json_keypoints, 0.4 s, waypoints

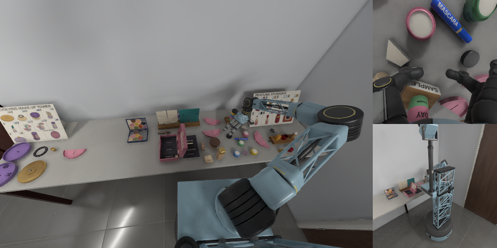R 666 -271 824, -10 15 -98, -53 83 18, 48, tips 0 -37 158, 30 124 157, 0 35 160, -30 124 157. Base. Camera 16 199 1706, 63 -3 -78, -5 -100 0
{"arm": {"points": [677.3, -289.2, 941.5, 683.6, -299.0, 817.3, 647.7, -242.4, 829.7], "thumb": [0.0, -37.0, 158.3], "index": [30.3, 124.5, 156.7], "middle": [0.0, 34.6, 160.4], "ring": [-30.3, 124.4, 157.3]}, "base": [0.0, 0.0, 0.000]}

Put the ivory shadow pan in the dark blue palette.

{"arm": {"points": [676.3, -289.3, 928.3, 682.6, -299.2, 804.1, 646.7, -242.5, 816.5], "thumb": [0.0, -37.0, 158.7], "middle": [0.0, 34.7, 160.3]}}
